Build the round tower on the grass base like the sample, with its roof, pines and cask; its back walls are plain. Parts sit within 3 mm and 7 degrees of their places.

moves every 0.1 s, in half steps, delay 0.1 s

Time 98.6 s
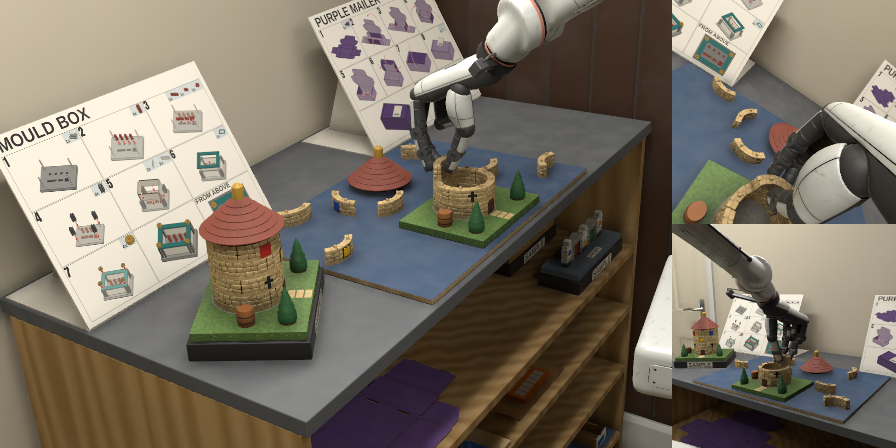C526 R533659627494600501423495564012t521546676i534578679m509580678r486560580l469559572e637553548

R465452497500500496500t501495500i500511499r500496506l501497507
R433460496498502493500t501500500r500498508l500499504
R417498494499504491500t500502500l500500503
R420538496498502493500r500501505l500500502
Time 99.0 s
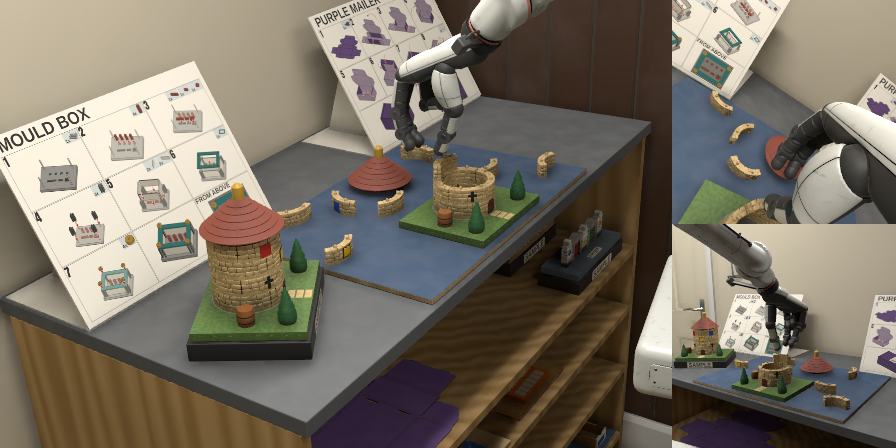C526 R526650626496600501424497565032t521539676i533592678m509592678r486557587l469556579e635553550

R446568497500502496500r500500503l501500502
R473578498r500500503l501500502
R493564497l501500503
R503544499
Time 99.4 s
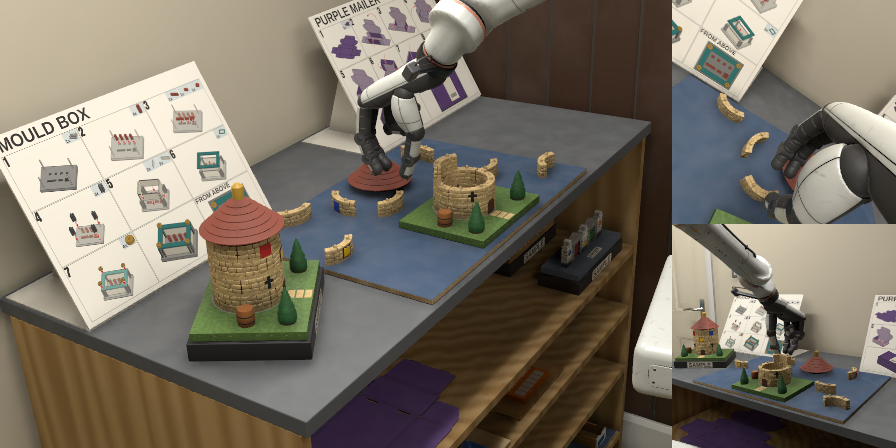C526 R513662626502600500425501566030t521541676i534592678m509592678r486557593l470556582e621554559

R504524500l500500502
hold
hold
hold
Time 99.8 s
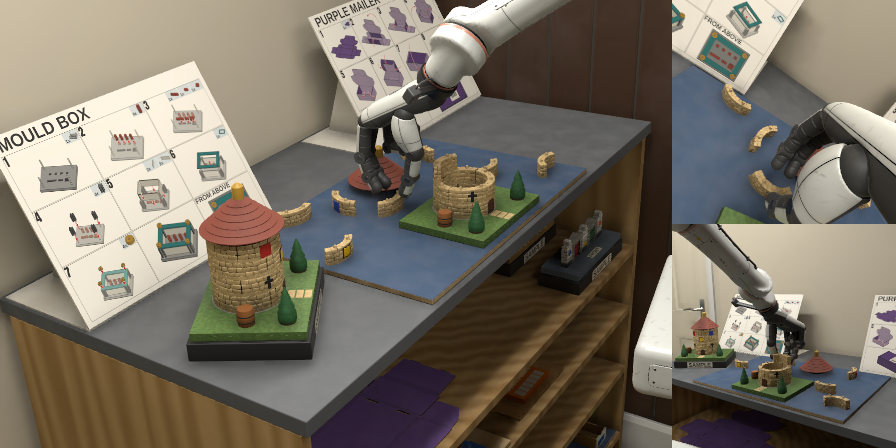C526 R513669626500600500425500566030t521541676i534592678m509592678r486557594l470556584e619555560

hold
R502512501t500502500i500498500m500498500
R502526501498500499500t500505500i500496500m500495500
R503530499
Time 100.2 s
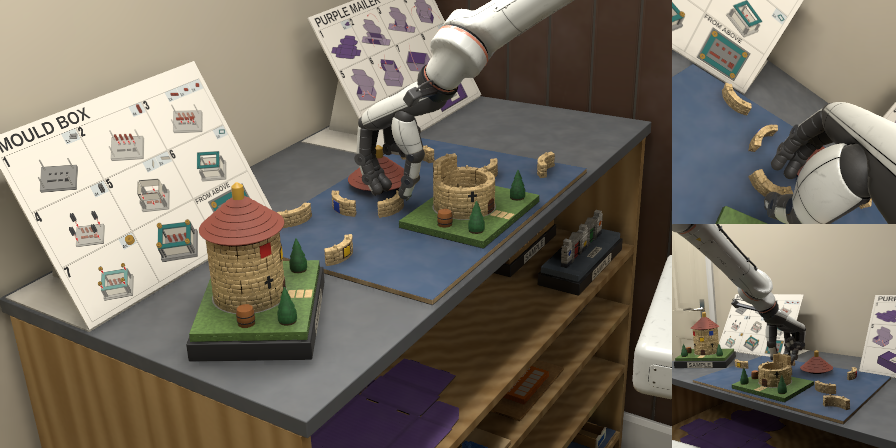C526 R514670626500600500425500566028t521542676i534591678m509591678r486557594l470556584e619555560

R503520499t500504500i500496500m500495500
R503512499t500504500i500496500m500495500
R502506501i500496500m500495500
Rt500504500i500496500m500495500
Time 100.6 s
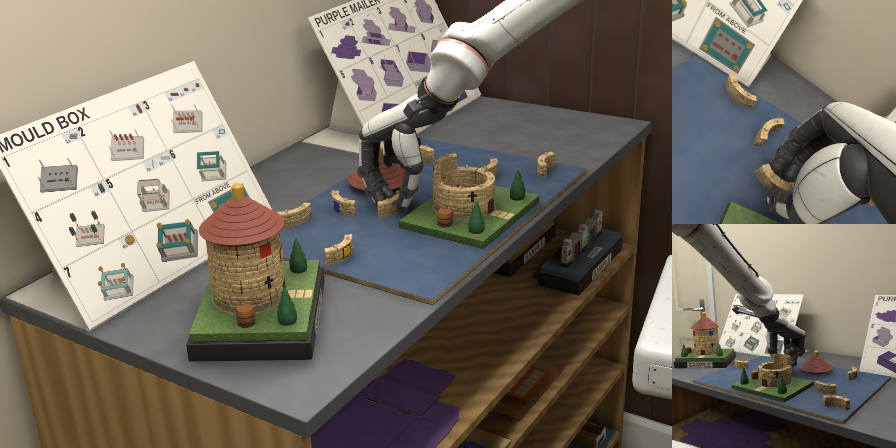C526 R514675626501600499425501566017t522547676i534586678m509584678r486557594l470556584e616555562

Rt500499500i500496500m500495500
Ri500496500m501500500
Rt500503499i500499500m500499499
Rt501510497i500499499m500498498r500500497l501500498
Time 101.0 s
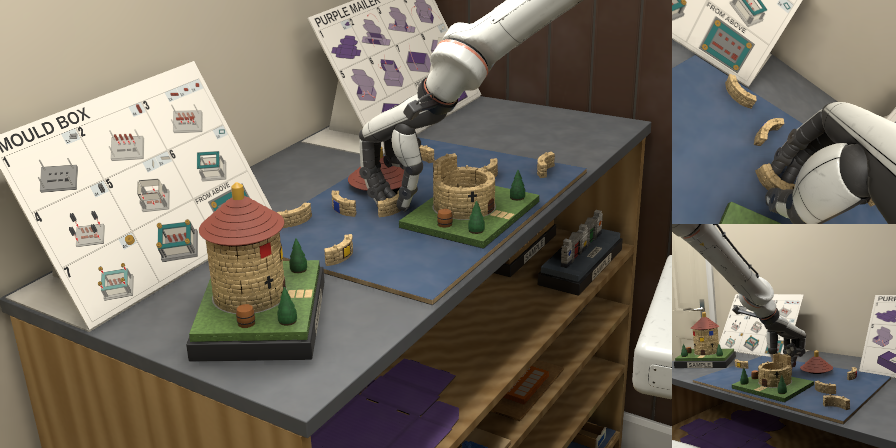C526 R514675626501600500425501566014t522546677i534582678m509581678r486557594l470556584e616555562

Rt501515496i499498498m499494497r500500496l501501496
Ri499496498r500500496
R503494499t500511497r500500496l501501496
R503474499i499494499r500500496l501501497
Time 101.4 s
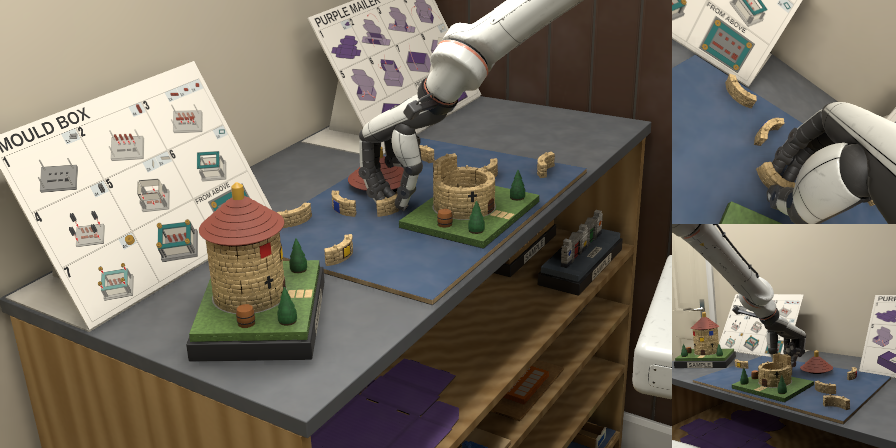C526 R514675626501600499425501566011t522550676i533583677m509581678r486557590l470557581e616555562

R503446499r500500496l501501497
R506416496500508500500r500501496l500501497
R512400492500520500500
R518414487500532500500r499501496l500501497
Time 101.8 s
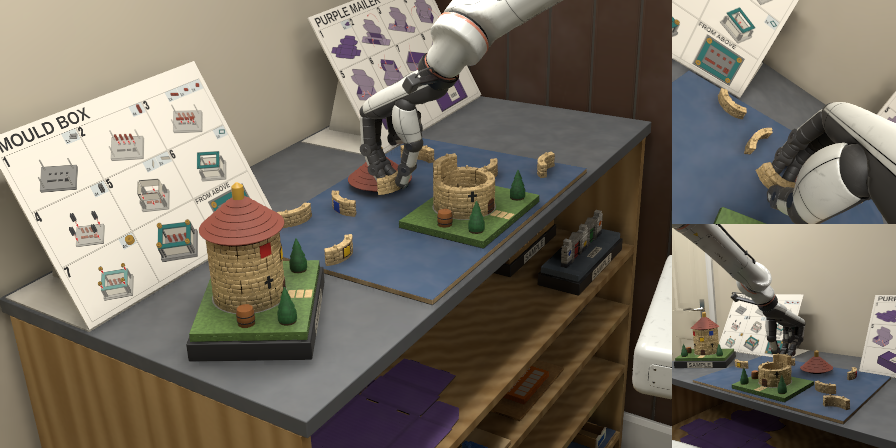C526 R514662625500600500428500569010t522550676i533582678m509581678r486558585l470558576e621554559

R521436484500540500500
R525460484499548497500r499501497l500501497
R526472482499552497500
R526482482501552498500r500502498
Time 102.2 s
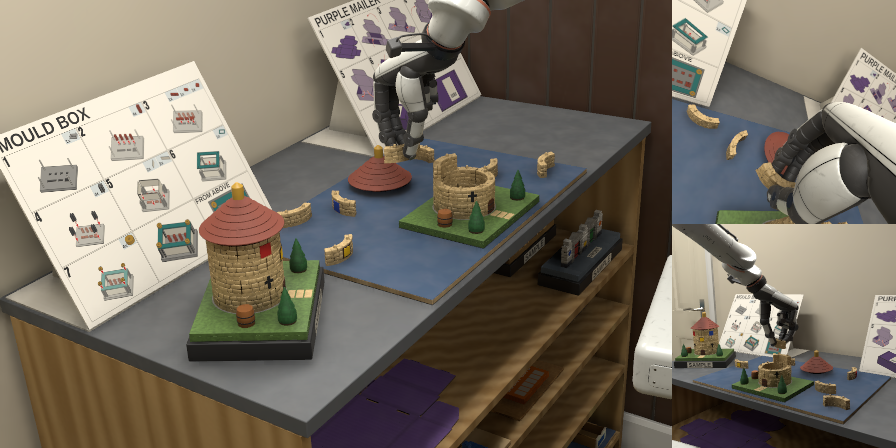C526 R519649622500600499454500589010t522550676i533582678m509581678r486558581l469559573e628553553

R529486481501554498500
R529490481501554498500
R529494481499554497500i499495498r499502499
R529496481499554497500
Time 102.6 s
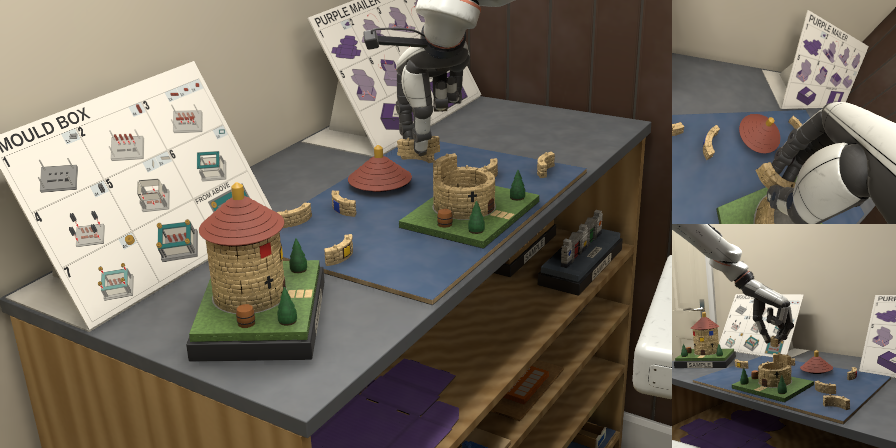C526 R525646618499600500492500600010t522550676i533582678m508581678r486560580l469559573e628553552

R529496481499554497500
R529496481500554496500
R526500482500554496500
R526506482499552497500
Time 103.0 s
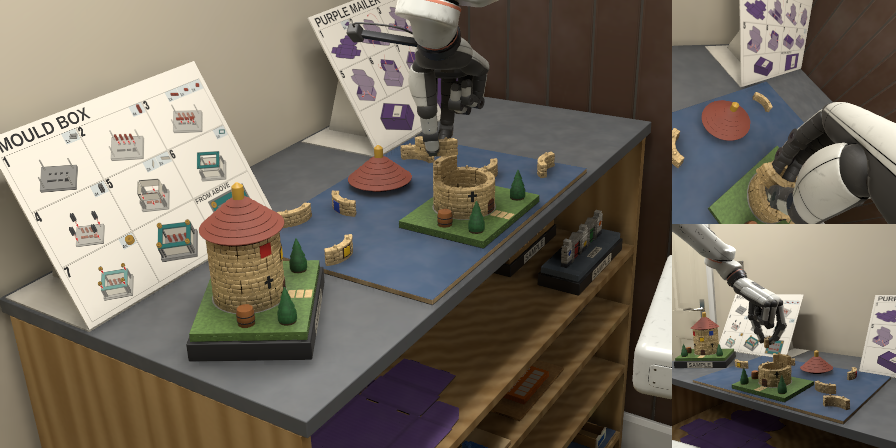C526 R531645614499600501533499594010t521550676i533582678m508581678r485561580l469559572e623554553

R525514484499546497500
R519522490499534497500
R511530493499520497500
R505522498499510497500
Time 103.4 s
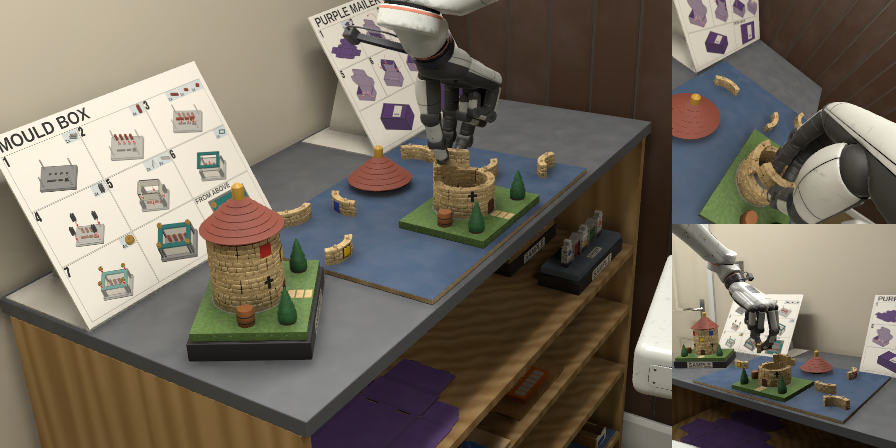C526 R535649611500600501559499581010t521550676i533582678m508581678r485561580l469559572e617555555

hold
hold
hold
R501500498503492497500
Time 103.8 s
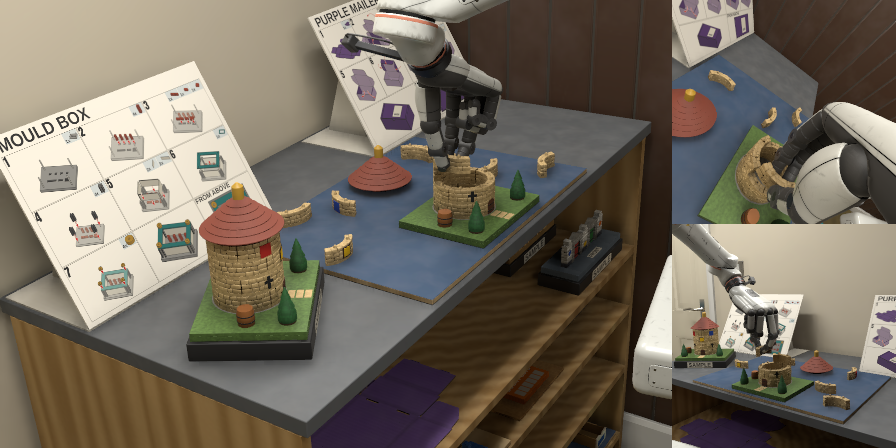C526 R536651611501600501561499579010t521550676i533582678m508581678r485561580l469559572e614555555

R499502497508488495500
R501512498506490496500
R504524501
R505530504500500500500
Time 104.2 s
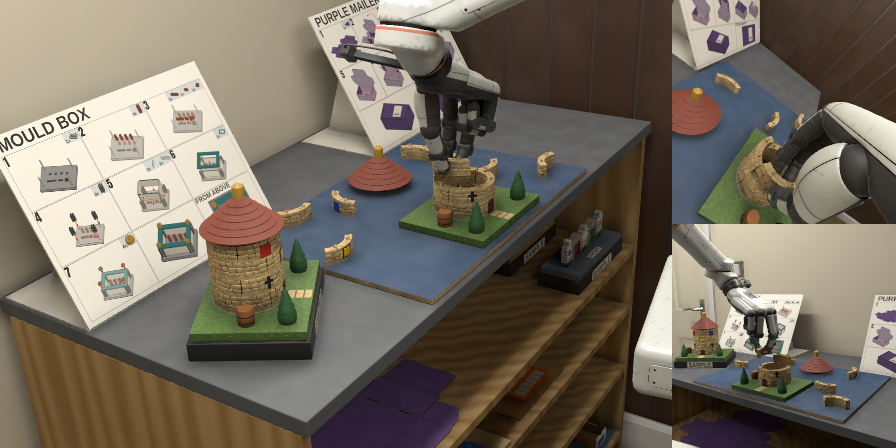C526 R536653611503600504556494583010t521550676i533582678m508581678r485561580l469559572e614555555

R505526504
R505518504
R503510503
R502506501t500510497
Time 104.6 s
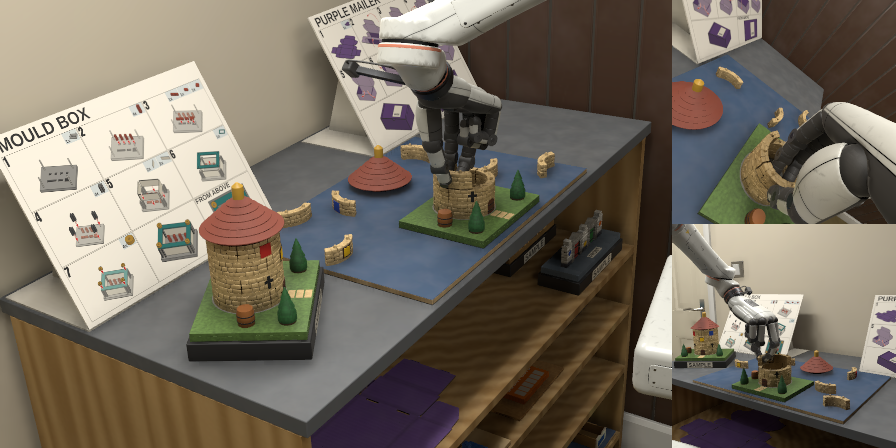C526 R536658611503600505556494582010t521550676i533582678m508581678r485561580l469559572e612556555

R503504499
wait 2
R502502501t500507498i500496498m500495498
Rt500502499i500499499m500498499
Rt500499500i500501500m500501500
Rt500499500i500502500m500502500
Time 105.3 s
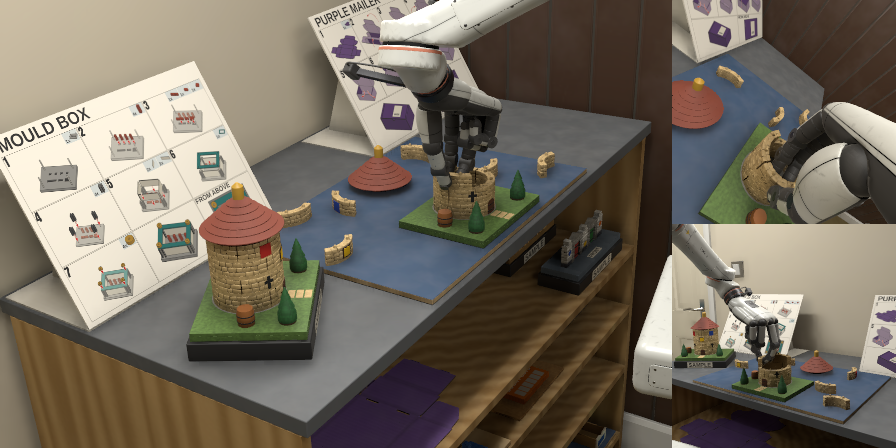C526 R536659611503600505556494582011t521550676i533582677m509581678r485561580l469559572e612556556

R502500501t500498500i500502500m500502500
R503492499t500498500i500503500m500503500
R501470498500498500500t500494500i500506500m500507500r500499502l500499502
R495450496500494500500t500494500i500507500m500508500r500500505l500500504
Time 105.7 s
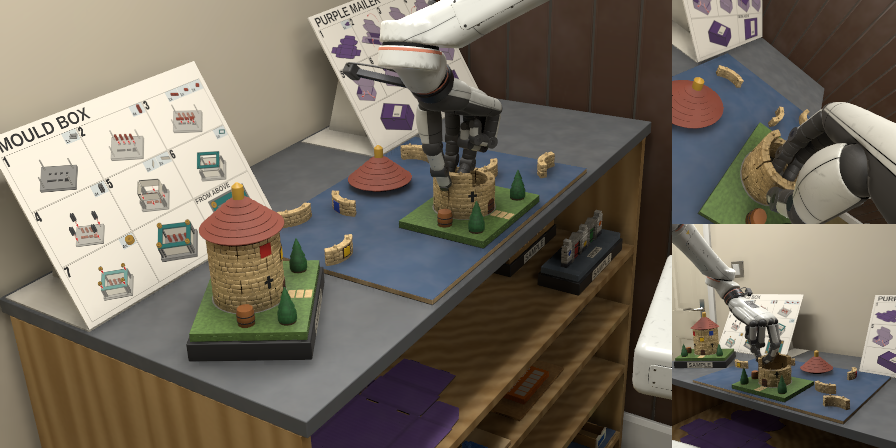C526 R536659611503600504556494582016t521547676i533585677m509584678r485561580l469559572e612556555

R477450487500476500500r500499506l501497507
R458466476499456502500t500498501i500503501r500499504l501498504
R448486468499448502500r501496506l501496505
R446504467497446501500l501499506
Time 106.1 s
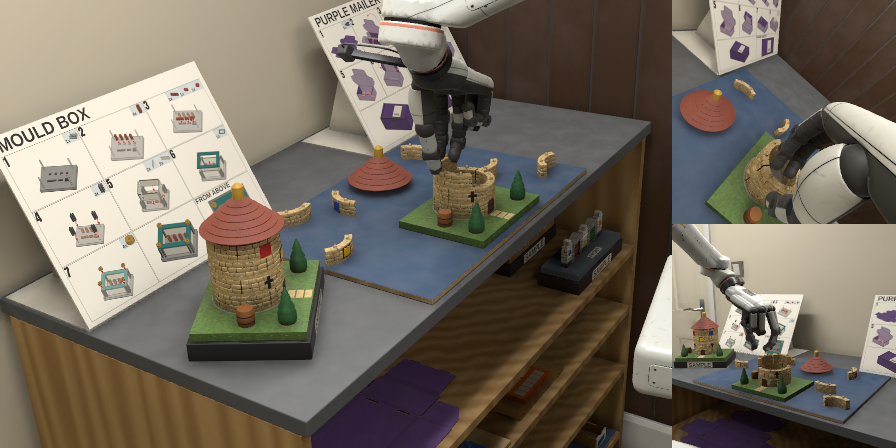C526 R531649608502600505540495591029t521542676i533592678m509592678r485560586l469557579e617555554

R446518467497446501500r500499506
R446522467497446503500r500500503l501500502
R446524467497444503500r500500503l500500501
R446524469497444503500
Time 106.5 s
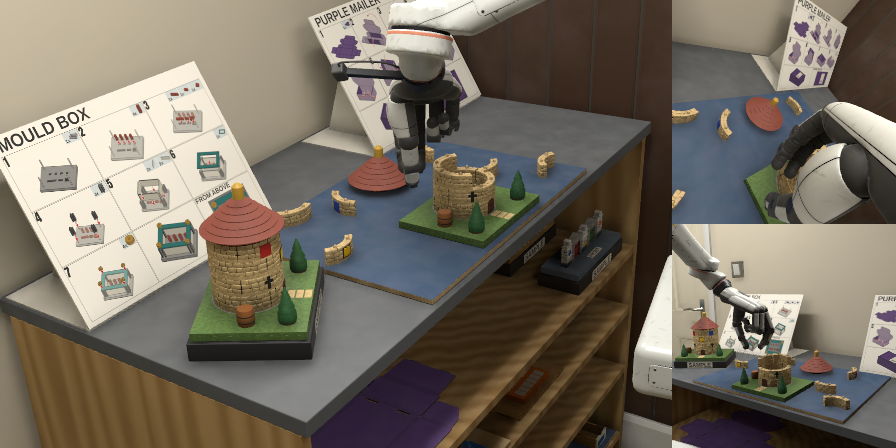C526 R519652601502600503501496600030t521541677i533592678m509592678r486557592l470555584e619554552

R446526467497444503500
R446526467497446503500
R444526466497444503500
R446528469497444503500
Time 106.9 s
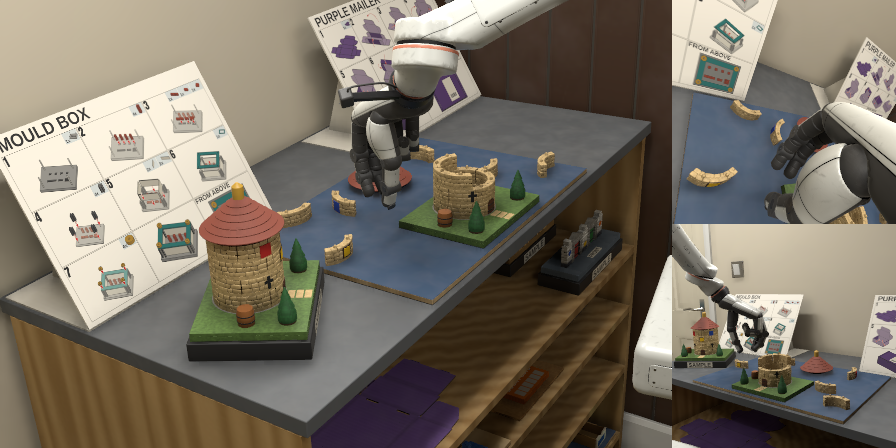C526 R506658594501600502460499592030t521541677i533592678m509592678r486557594l469555585e619554552

R449528470497448503500
R452530473499452504500
R465530480499464504500
R479528488497478501500
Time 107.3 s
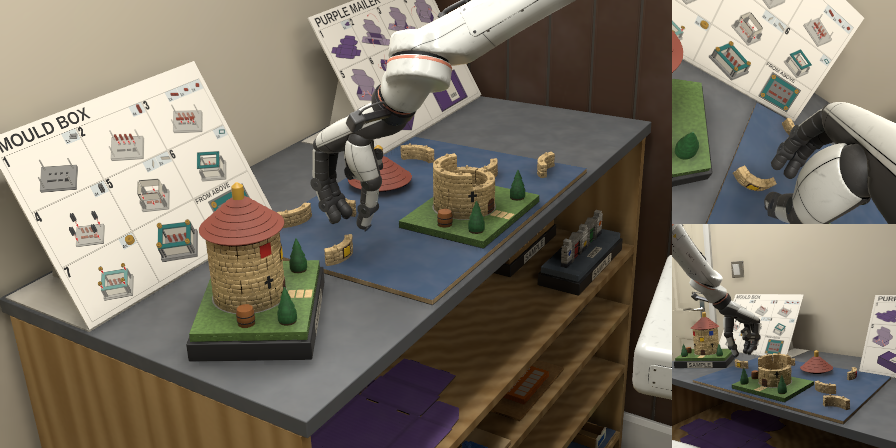C526 R495664587501600501428500569030t521541677i533592678m509592678r486557594l469555585e614555553

R491516495497488501500
R498504499499496504500
hold
hold
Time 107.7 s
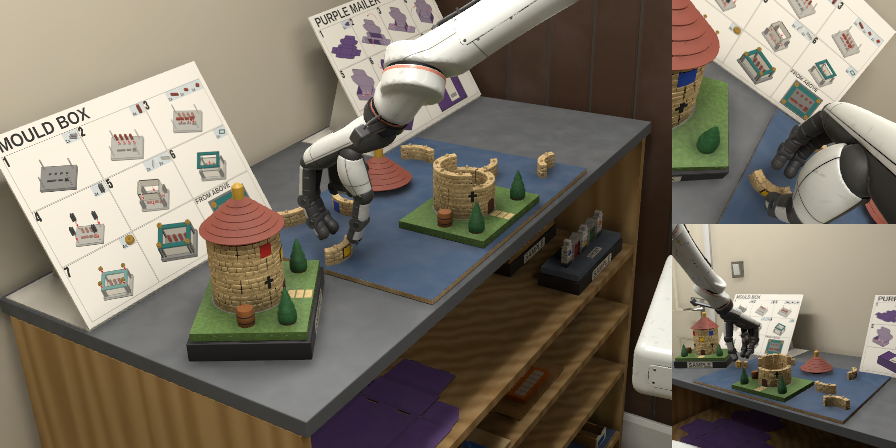C526 R491668585501600500420501560030t521541677i533592678m509592678r486557594l469555585e611556554

hold
hold
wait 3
R504514500t500506500i500494500m500496500
R504528500500502500500
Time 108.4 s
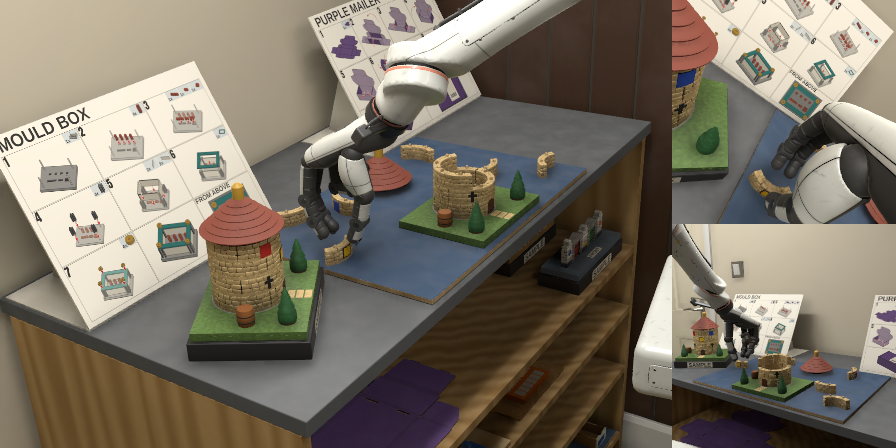C526 R491668585500600500421500561030t521541677i533592678m509592678r486557594l469555585e611556554

R503530499t500506500i500494500m500496500
R500518500t500505500i500494500m500495500
R502510501t500505500i500494500
R502504501t500505499i500494499m500495500
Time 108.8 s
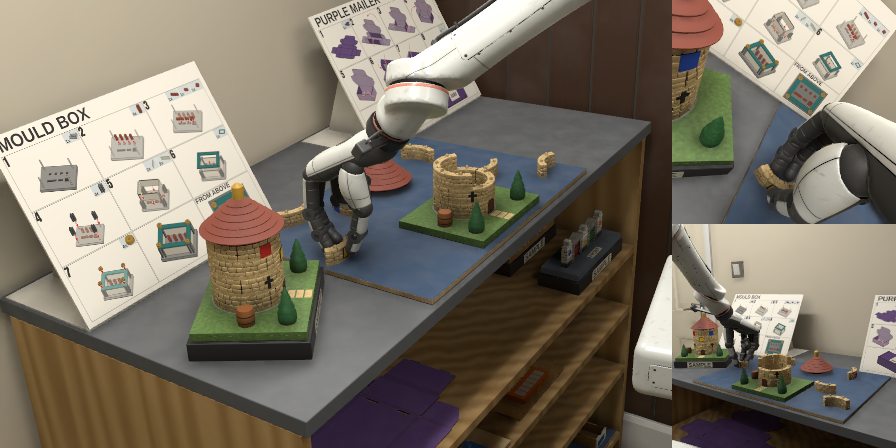C526 R492674585500600500421500561017t521548677i533585678m509587678r486557594l469555585e609557554

R502502501t500501499i500498499m501500500
Rt501506498i500497499m500498499r500501499l501500499
Rt501511497i499496499m500497498r500500496l501501496
Rt502514496i499494498m499495498
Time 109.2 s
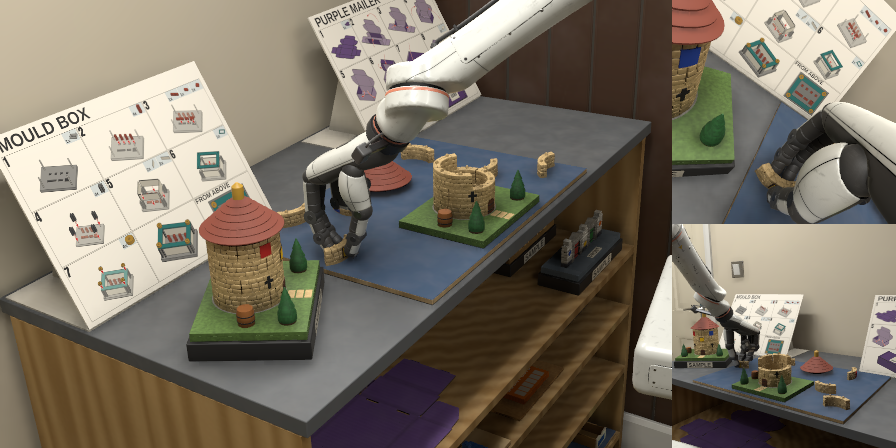C526 R492675585500600500421500561012t521550677i534582678m509584678r486557594l470555585e608557554

Rr500500496l501501496
R502496501i499494498m499495498r500500496l501501496
R502476501r500500496
R506450502r499501496l500501497
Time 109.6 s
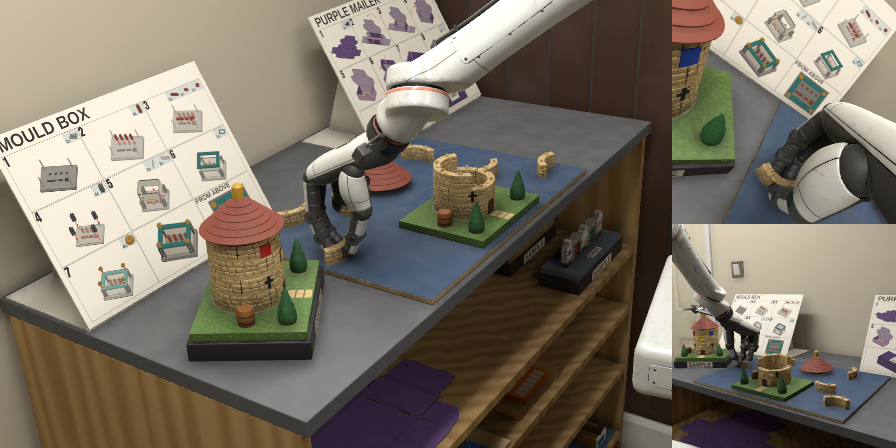C526 R492675585500600500421500561010t521551676i534581678m509584678r486557588l470557579e608557554

R524424511r499501496l500501497
R545414521
R571422533r500501496l500501497
R588440540
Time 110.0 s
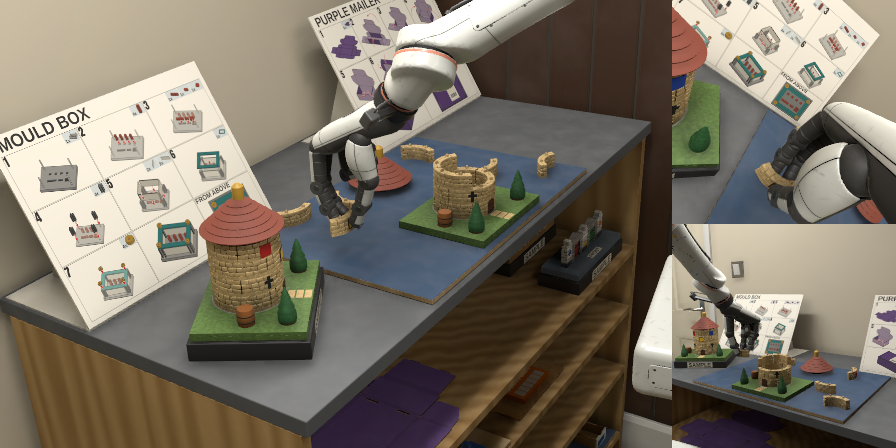C526 R496661587500600500421500561010t521551676i534582678m508584678r486558583l470558575e619554553

R597460543r500502498l500501497
R604470548
R603476550i499493498m500494498r499502499
R605480550
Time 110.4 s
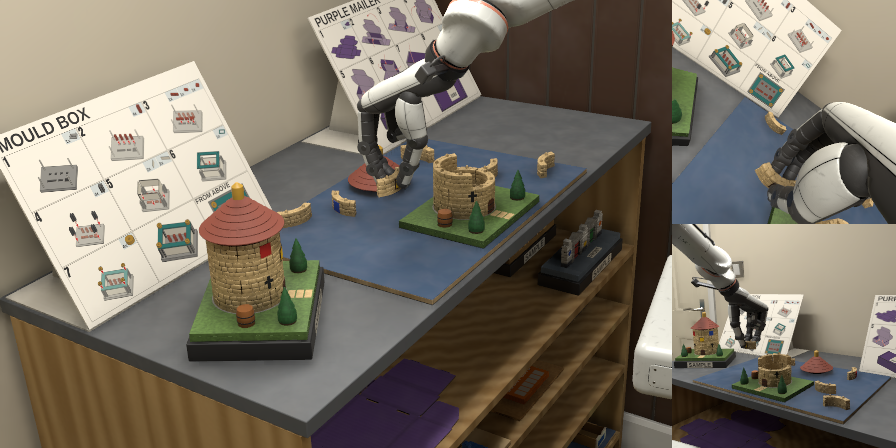C526 R516651596499600500421499561010t521551676i534582678m508584678r486559580l469559572e639553549

R606484548
R604488548
R600494546
R585504541
